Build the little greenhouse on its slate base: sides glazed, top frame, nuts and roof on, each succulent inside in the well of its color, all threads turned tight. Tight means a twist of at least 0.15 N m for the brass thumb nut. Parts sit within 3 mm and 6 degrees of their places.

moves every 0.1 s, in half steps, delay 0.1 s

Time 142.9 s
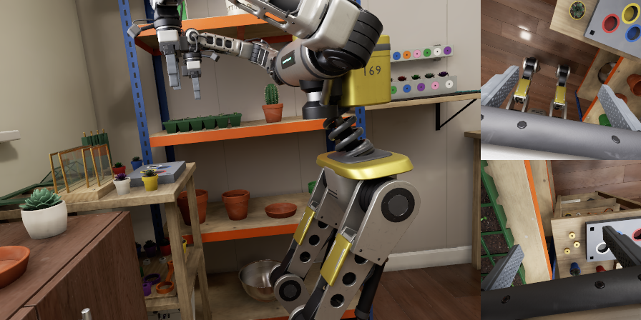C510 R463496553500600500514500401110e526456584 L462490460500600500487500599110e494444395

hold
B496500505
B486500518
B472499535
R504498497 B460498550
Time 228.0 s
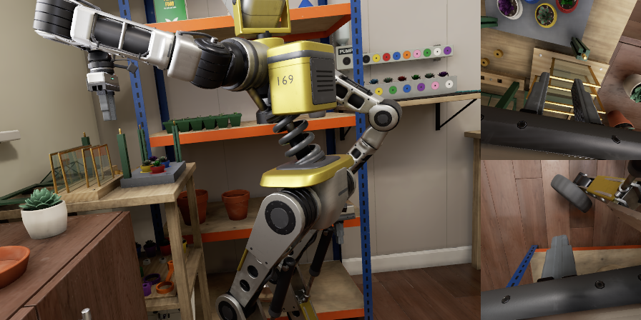C510 R578635515500599486402497480000e610524492 L404506486500600500502500400032e418455416

L419500565
L419500565
L421500564
L427506557
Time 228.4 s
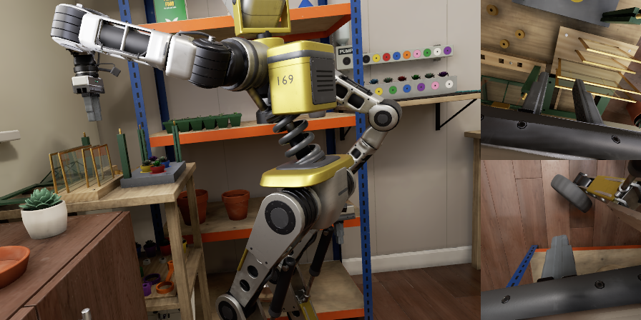C510 R578635515500599486402497480000e610524492 L386506500501600500502500400035e416455435

L438512549
L452522538
L472538522
L487540509
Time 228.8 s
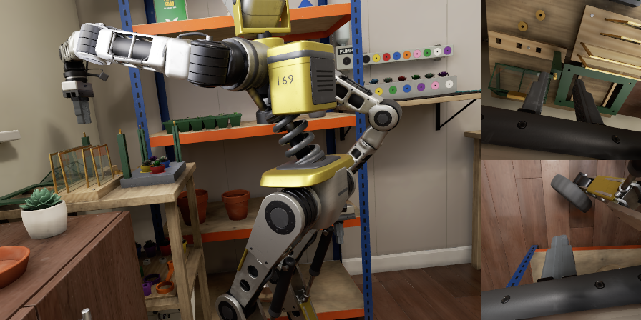C510 R578635515500599486402497480000e610524492 L373508511501600500502500400035e419460456

L494522501
hold
hold
hold
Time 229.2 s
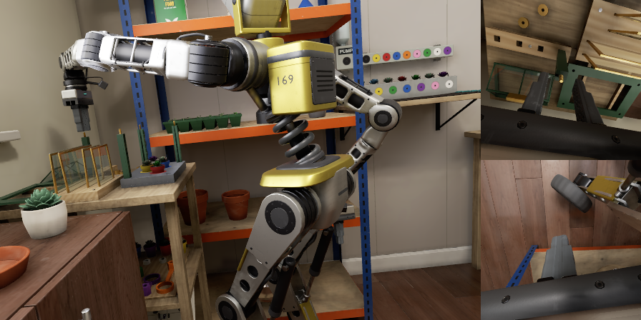C510 R578635515500599486402497480000e610524492 L372513512500600500502500400035e419463458

L500520498
L500540498
L500554498
L500554500
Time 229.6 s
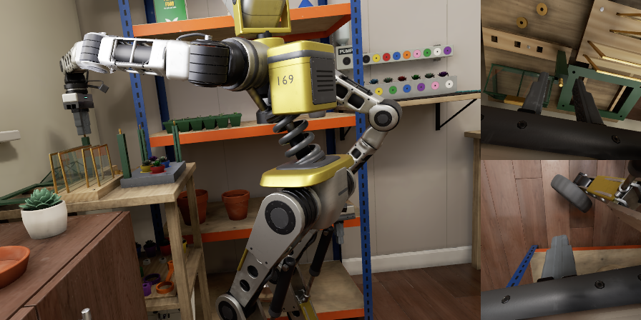C510 R578635515500599486402497480000e610524492 L372516512500600500502500400035e418465456

L500550500
L500542500
L500524500
L500508500
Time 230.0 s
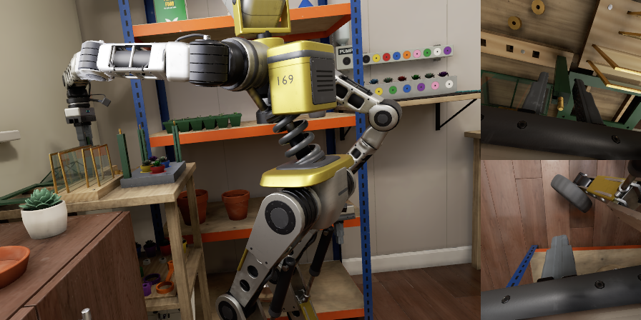C510 R578635515500599486402497480000e610524492 L372527512500600500502500400035e416470455

hold
L500500500500500500473
hold
hold
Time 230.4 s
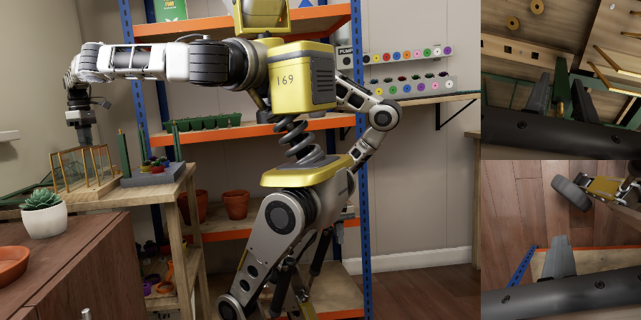C510 R578635515500599486402497480000e610524492 L372529512500600500502500400030e416470455

hold
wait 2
L500478500
L500458500
L506444499
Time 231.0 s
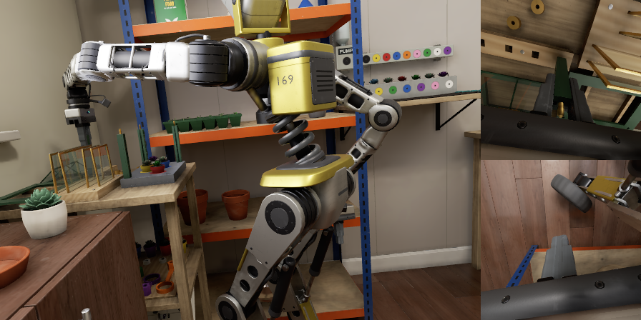C510 R578635515500599486402497480000e610524492 L371526512500600500502500400018e417470455

L515442493
L537444483
L564450471e494452428
L580460462e496454417
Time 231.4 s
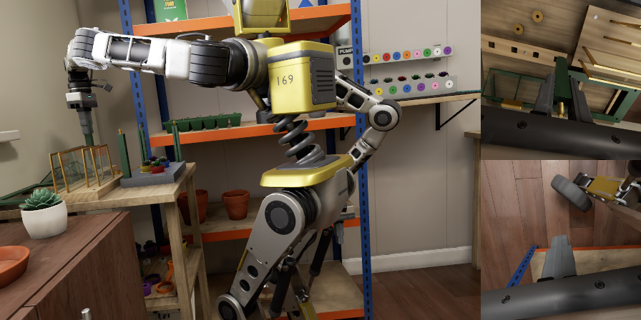C510 R578635515500599486402497480000e610524492 L377514509499600500502500400018e416463450

L588472459e501466418
L590484458
L594494457
L594498457
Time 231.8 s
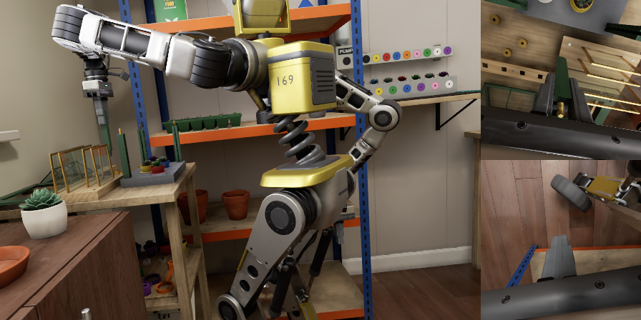C510 R577635515500599486402497480000e610524492 L394509502499600500502500400018e416455433

L594500457
L594500457
L594500457e510492455
L594502457e510492459
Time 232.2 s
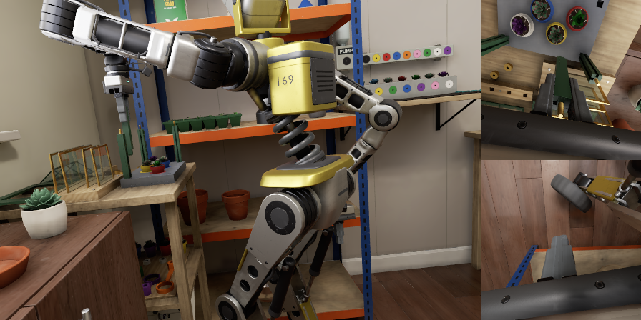C510 R578635515500599486402497480000e610524492 L417509491499600500502500400018e418454420

L594508457e510494466
L592514458
L586520461
L565534469
